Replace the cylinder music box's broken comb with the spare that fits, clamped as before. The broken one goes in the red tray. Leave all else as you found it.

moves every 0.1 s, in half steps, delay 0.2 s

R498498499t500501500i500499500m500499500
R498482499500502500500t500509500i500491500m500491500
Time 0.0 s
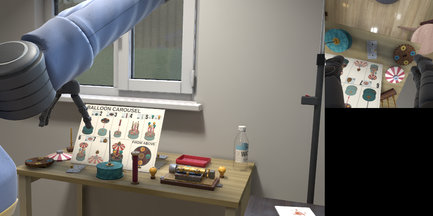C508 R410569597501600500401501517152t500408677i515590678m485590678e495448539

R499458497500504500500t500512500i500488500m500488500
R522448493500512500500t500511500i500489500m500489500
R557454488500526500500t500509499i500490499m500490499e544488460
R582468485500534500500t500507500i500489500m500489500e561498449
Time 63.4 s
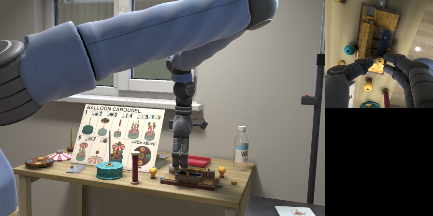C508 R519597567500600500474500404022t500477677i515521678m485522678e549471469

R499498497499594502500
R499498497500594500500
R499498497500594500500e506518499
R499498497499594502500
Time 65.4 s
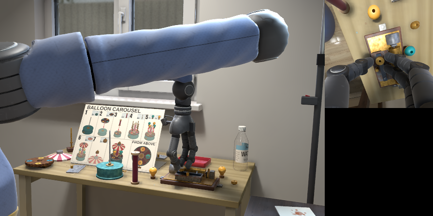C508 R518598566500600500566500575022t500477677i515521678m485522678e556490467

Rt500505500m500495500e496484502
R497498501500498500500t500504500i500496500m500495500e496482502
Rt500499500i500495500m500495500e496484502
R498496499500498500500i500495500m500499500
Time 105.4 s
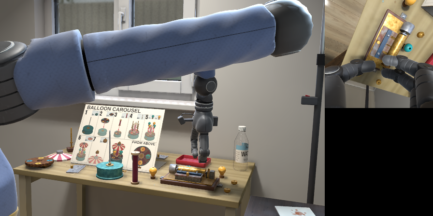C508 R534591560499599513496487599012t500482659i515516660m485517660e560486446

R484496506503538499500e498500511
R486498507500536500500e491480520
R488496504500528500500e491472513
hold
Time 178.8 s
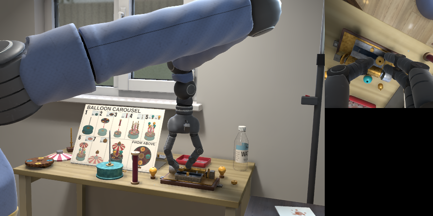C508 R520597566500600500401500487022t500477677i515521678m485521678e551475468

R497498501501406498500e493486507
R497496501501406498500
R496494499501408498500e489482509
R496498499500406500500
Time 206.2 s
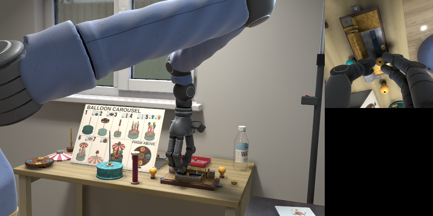C508 R519599567500600500438500421012t500481677i515516678m485515679e548469471

Rt500510496i500495497
R498496499500512500500t500509497
R499496497500544500500
R499496497500574500500i500495498m500493498
R498496496500584500500t500509496i500495498m500492497
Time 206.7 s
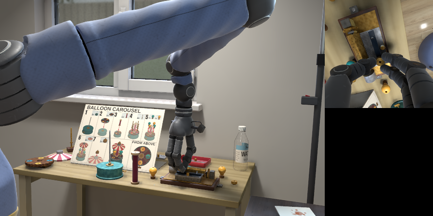C508 R519599567500600500432500427009t500483676i515515678m485514678e548470471

R498498496500586500500t500510496i500495498m500490496e508524498
R498500496499588502500t500506498i500497500m500493498
R497500498499588502500t500502500i500501501m500496499
R497504498499586502500e507522500
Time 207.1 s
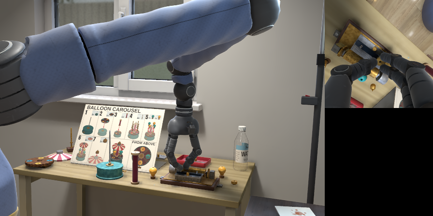C508 R520598566500600500402500482004t500486675i515511676m485513678e550474469

R497504498499588502500
R497504498500588500500
R497504498500586500500e506524502
R497504501499588502500
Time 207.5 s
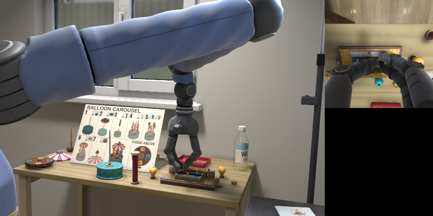C508 R519598566499600500412500547002t500487675i515510676m485513678e552478468

R497504501499582502500e504518501
R498504499500558500500
R497504501500536500500
R498498499500496500500
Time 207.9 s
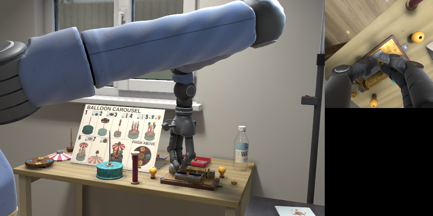C508 R519598565499600500455500589003t500486675i515508675m485514678e553481467

hold
Rt500503499i500504501
hold
hold
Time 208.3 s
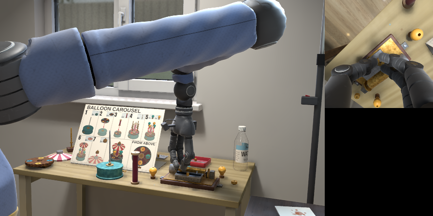C508 R519598565499600500456500590002t500487675i515508675m485515678e554482467

R498496499i500504502
hold
Rm500494498
Ri500503501
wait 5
Rt500501500
R497502501t500497501i500506502m500498499
R497504501t500493501i500509502m500503499
R497506501t500497502i500501503m500495500
Rt500498501i500499502m500495500
Rt500499501m500496501
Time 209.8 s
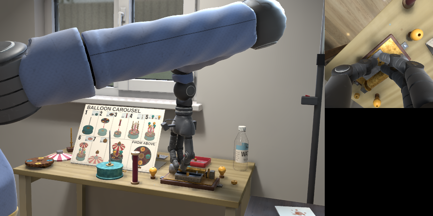C508 R519598565499600500456500590006t500485676i515512676m485515678e554482467

Ri500494500m500502500
R498502496t500505498i500496498m500496498
Rt500512495i500491496m500490496
Rt500519492i500487493m500485494
Ri500486494
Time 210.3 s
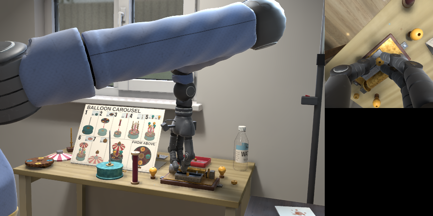C508 R519598566499600500456499590008t500483677i515512679m485514678e554482467

Rt500512495i500491496m500489496
R498506496500504500500t500503499i500493497m500491497
R498506496500516500500t500504499i500492497
R498506496500528500500t500505498m500490496
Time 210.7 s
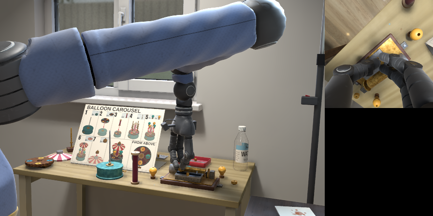C508 R519598566499600500457499590000t500492673i515509677m485512678e554482467

R498506496497536501500e498496503
R498498499500496500500t500506497i500491496m500489495e500500500
Re504512498
Rt500508497i500490496m500488495
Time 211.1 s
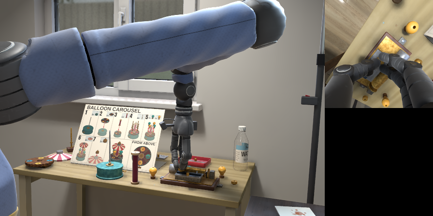C508 R519598566499600500473500596000t500492673i515508677m485512678e554482467

hold
R498498499t500510496i500489495m500487494
hold
R498498499500510500500e498496503
R498498499500522500500e493480503
R498498499500526500500
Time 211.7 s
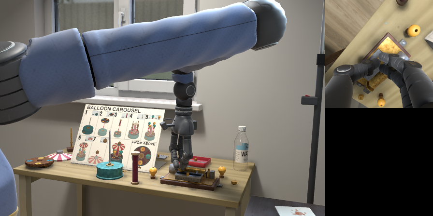C508 R519598566499600501465499594000t500492673i515508677m485511678e554483466

R498498499500526500500
R498498499500518500500
hold
hold
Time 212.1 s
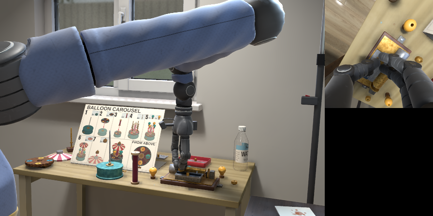C508 R519598566499600500482500598000t500492673i515508677m485511678e553480467

Rt500510495i500489494m500486494
Rt500505497i500494496m500491496
Rt500495501i500504499m500501499
Rt500487503i500512501m500509500
R499496497t500485504i500514502m500511501
Rt500484504i500512502m500510501
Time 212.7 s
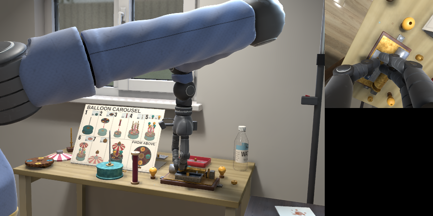C508 R519598566499600500485500599000t500491673i515509676m485511677e553480467

Rt500492502i500505501
Rt500498500i500501500m500501500
Rt500501500
hold
